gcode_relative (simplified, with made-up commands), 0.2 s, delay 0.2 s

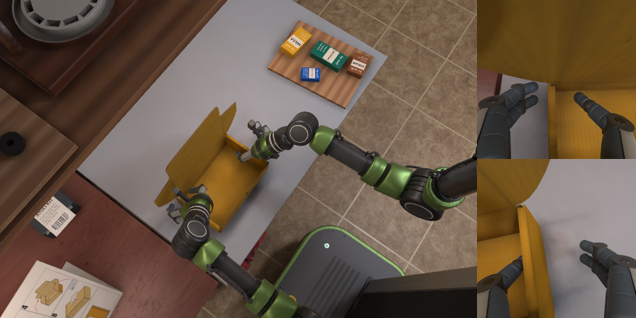R 564 -139 791, 52 -5 -85, -12 -99 -1, 72, tips 0 -45 146, 12 44 147, -12 44 147. L 613 118 804, 55 -6 -83, -12 -99 0, 54, tips 0 36 145, 12 -36 146, -12 -36 146. Base. Camera 330 244 1994, 18 -26 -95, -81 -59 0

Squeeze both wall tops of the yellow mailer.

T1 G91 G1 X-5.3 Y11.6 Z14.7 A-1.6 B4.3 C1.7 S52.8
T1 M100 (thumb) 0.0 1.7 0.9
T1 M100 (index) 0.0 -4.1 -0.5
T1 M100 (middle) 0.0 -4.0 -0.4
T2 G91 G1 X-22.3 Y0.5 Z10.2 A2.2 B4.6 C3.0 S51.0
